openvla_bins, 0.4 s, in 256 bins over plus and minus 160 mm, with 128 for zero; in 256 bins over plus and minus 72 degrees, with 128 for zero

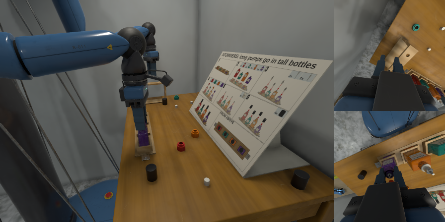R -78 38 484, 5 92 40, 2 -40 92, 26. L -83 -212 908, 6 92 40, 55 30 -78, 26. Base. Camera 315, -5 -92 -40

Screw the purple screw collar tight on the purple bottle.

128 128 128 133 209 163 1 128 128 128 128 128 128 70 128 128 128
